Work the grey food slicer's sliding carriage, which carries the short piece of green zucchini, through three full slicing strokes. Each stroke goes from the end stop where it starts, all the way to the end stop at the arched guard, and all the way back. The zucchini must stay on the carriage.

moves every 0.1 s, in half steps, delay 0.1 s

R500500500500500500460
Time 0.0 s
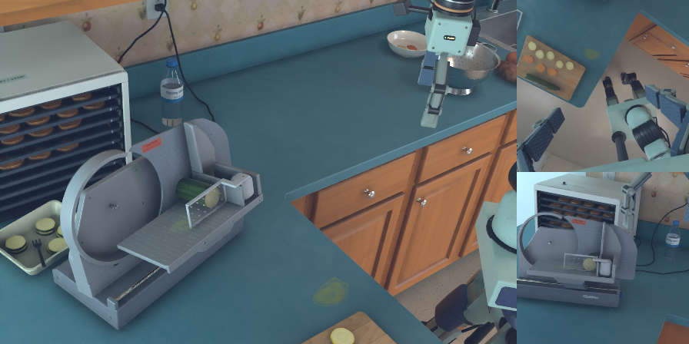C538 R583643501500600500516500599138e662608519

R494512510494502502460
R483528527484508507460
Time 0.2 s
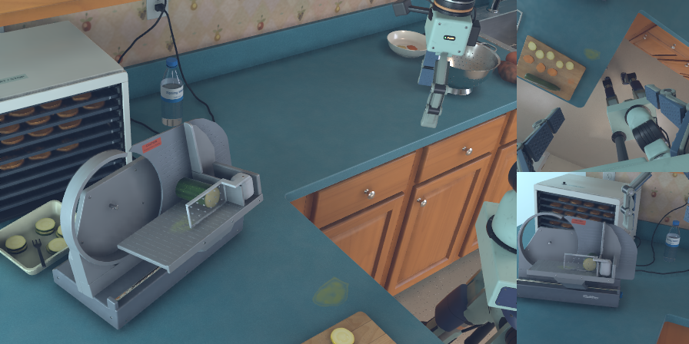C538 R583643501499600500516500599138e662608519

R474544543476512509500
R466552550472514511500
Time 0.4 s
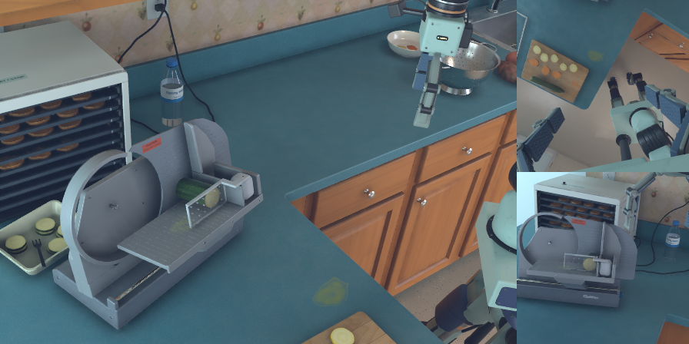C538 R581648504497600492519508598138e664608519

R462556548471516515500
R460558548471516515460
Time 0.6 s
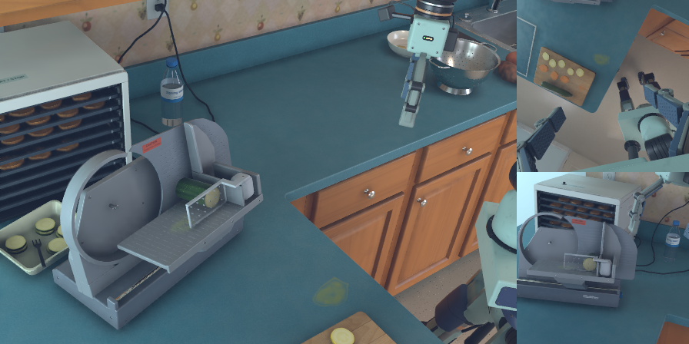C538 R576654510492598482524520595130e666608520

R460558548471516513464
R456558546471516513500
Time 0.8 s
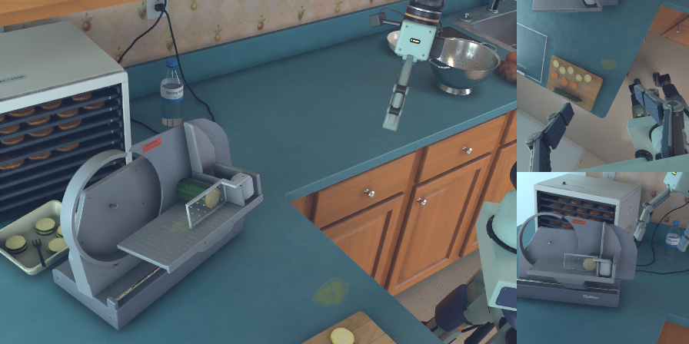C538 R572660515486595471528532590103e667608521

R454558546471518515500
R456558544471518515500
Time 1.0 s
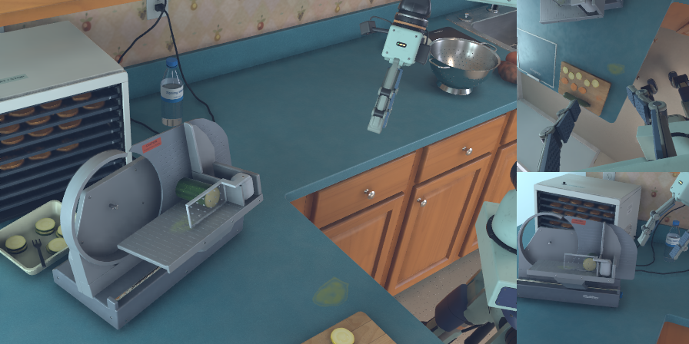C538 R567667520479590461531544584088e666608521

R454558540471516513500
R450558538471516513500
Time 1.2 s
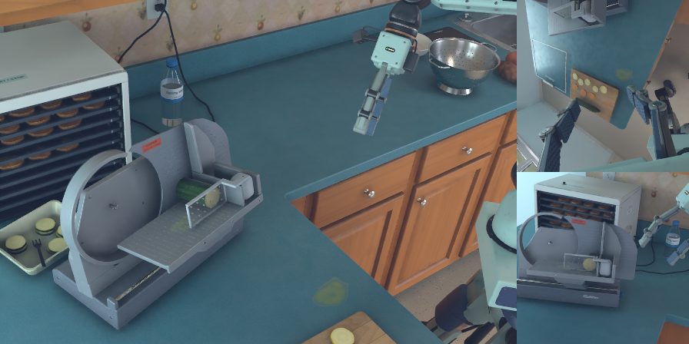C538 R562673524472583452534555576088e663608522

R448556536471516513500
R450556536471516513500
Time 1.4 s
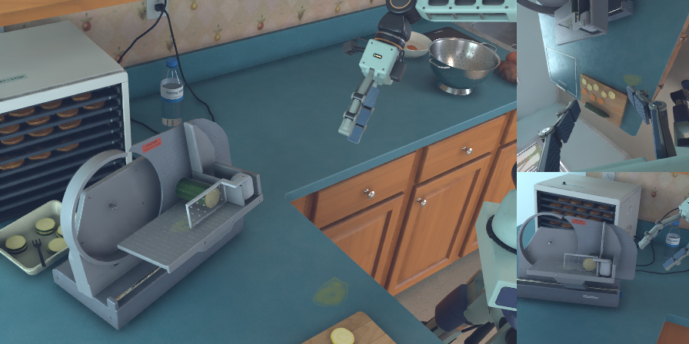C538 R556679528465576444535565567088e656608523

R447556534471516513500
R445556532471518513500
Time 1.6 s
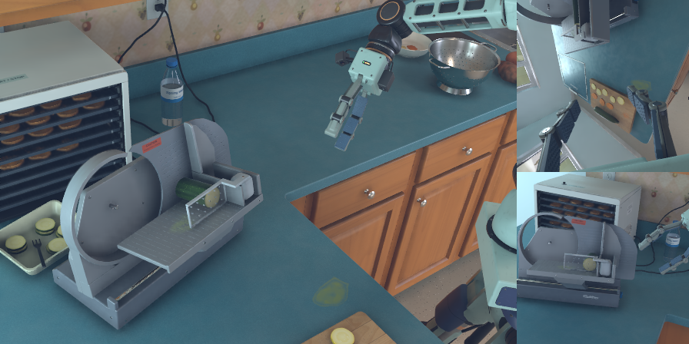C538 R551685532459567438535574557088e648609525

R445554528471518513500
R443556528471516513500
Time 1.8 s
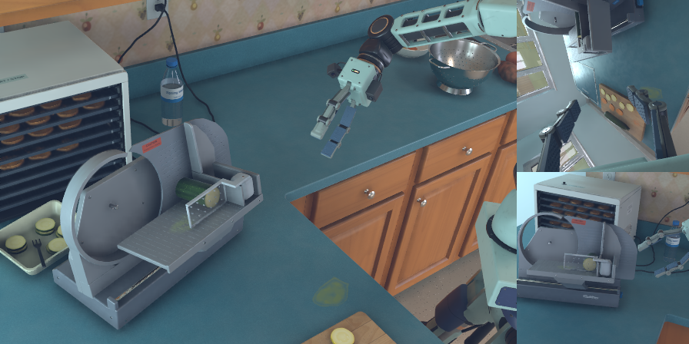C538 R544691535452557434535582545088e638611528

R439556527471516513500
R439556525471516513500
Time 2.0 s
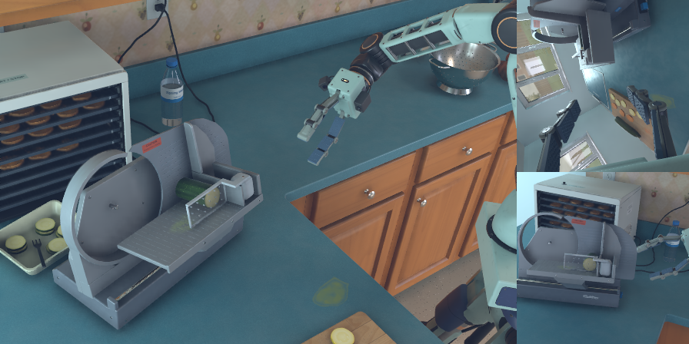C538 R538697539446547431533588534088e628615532

R439554523469518515500
R435554521469518515500e420566545
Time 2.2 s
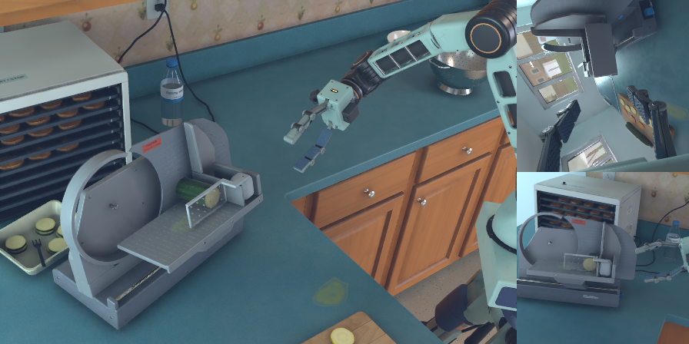C538 R531703541439536429530593521088e619621537

R435554519471516513500
R435554515471516513500
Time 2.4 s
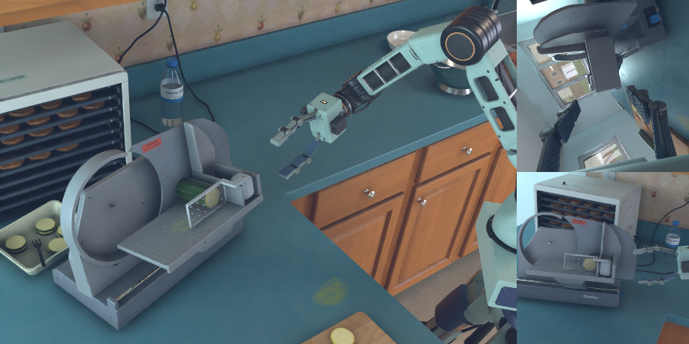C538 R524709544433524430526596508088e610628542

R440546513472514511500
R452536508478512509500
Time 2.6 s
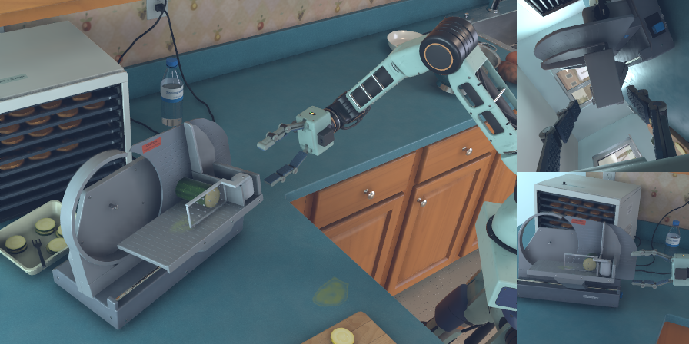C538 R517715546428513431522598496088e602637548

R470522503486508507500
hold
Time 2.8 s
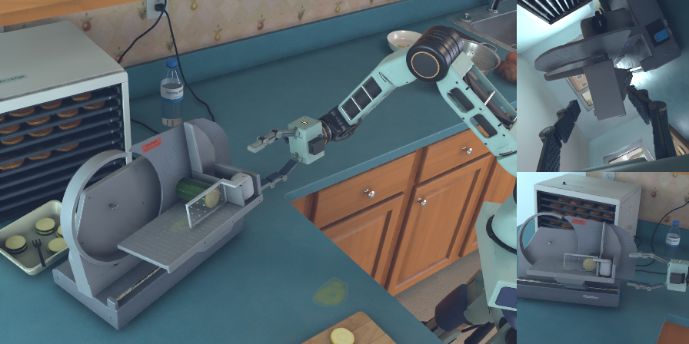C538 R512719547426506433519597488088e598644552

hold
R500498496
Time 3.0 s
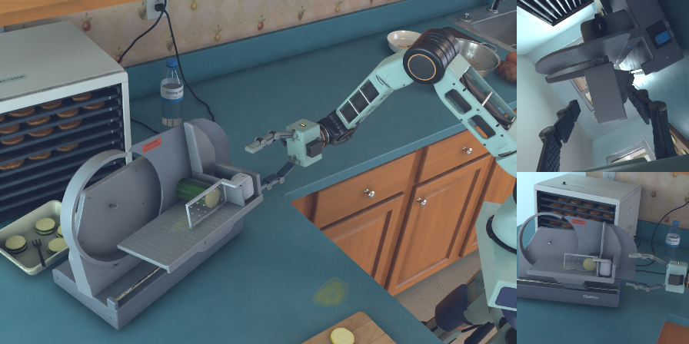C538 R512719547425504434518598486088e597646553

hold
hold
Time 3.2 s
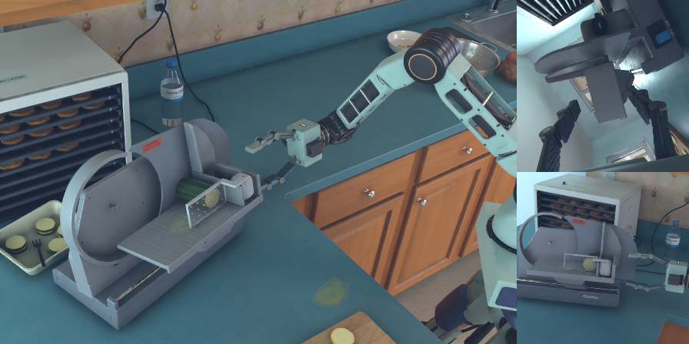C538 R511719546425505434518598487088e597645552

R479502483
R456504464
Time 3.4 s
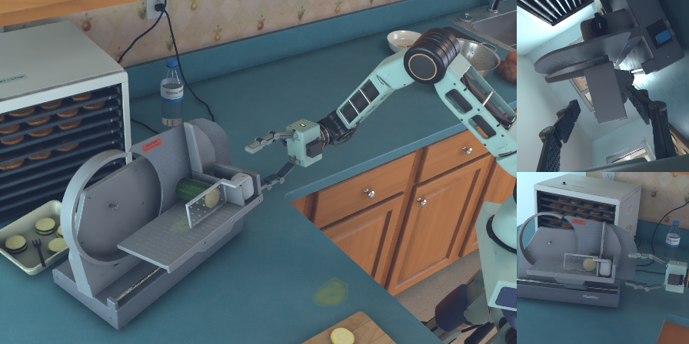C538 R511719546425505434518598487088e597645552

R446506454
R452508456
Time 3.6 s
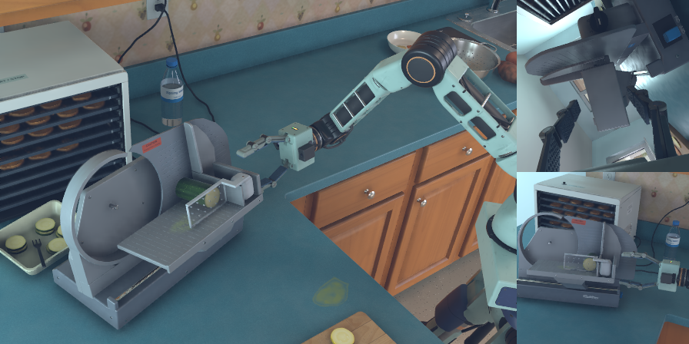C538 R505719541425505434518598487088e595646551

R462506466e483510477
R475504477
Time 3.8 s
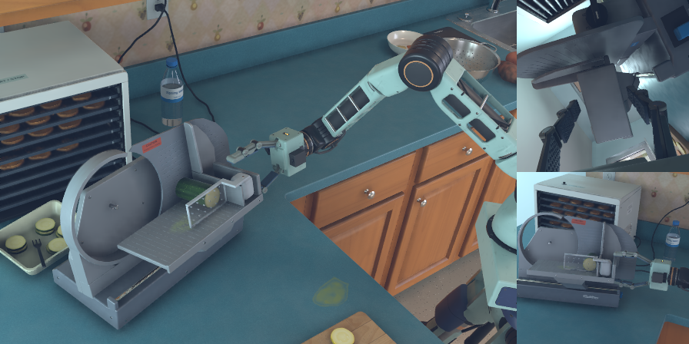C538 R500720537425504434518597487088e593648549

R490502490
hold
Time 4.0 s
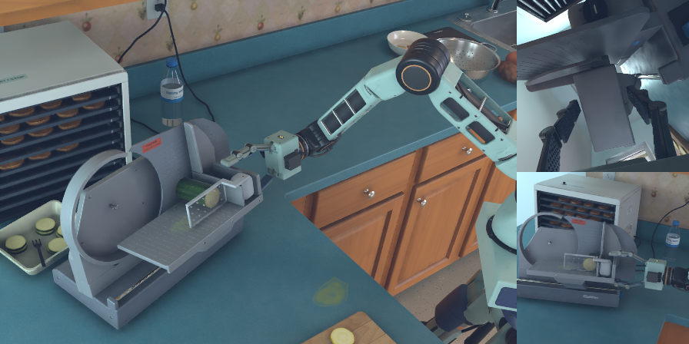C538 R498721535425505434518597487088e592648546

hold
R500500500500500500473
hold
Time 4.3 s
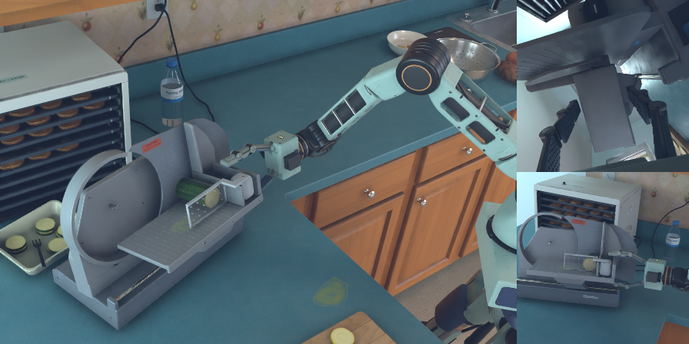C538 R498721535425505434518597487088e592648546

hold
hold
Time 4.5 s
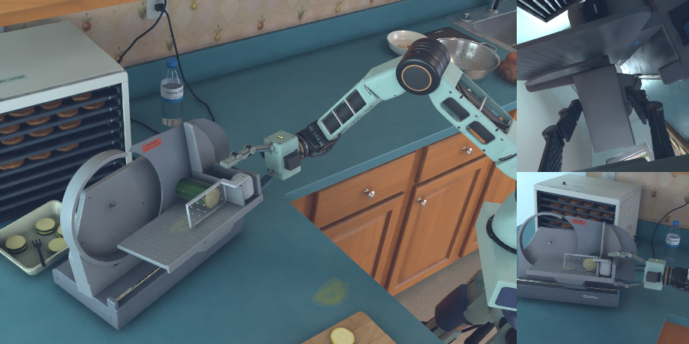C538 R498721535425505434518597487077e592648546

hold
hold
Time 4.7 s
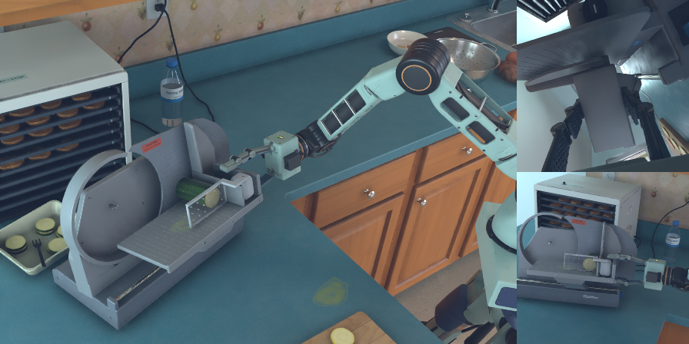C538 R498721535425505434518598487066e592648546

R500500500500500500495
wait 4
R492500490
R483500479
R466500455
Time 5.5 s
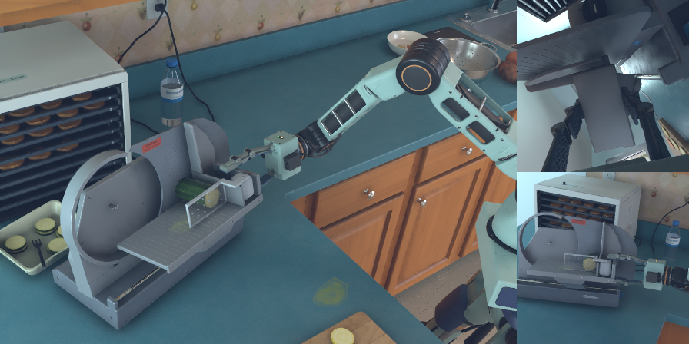C538 R498721534425505434518598487065e591649546

R451500438
R441500422
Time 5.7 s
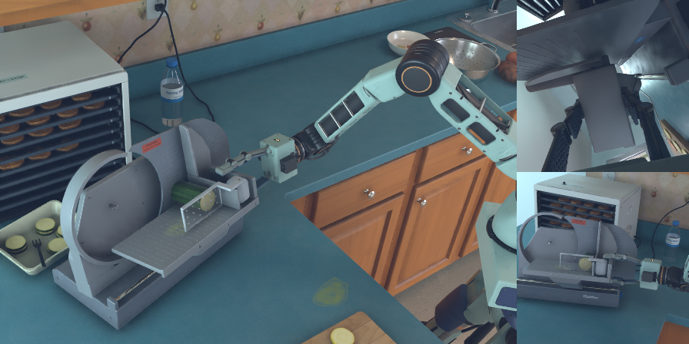C538 R495721530425505434518598487065e591649544

R436500417
R436500417
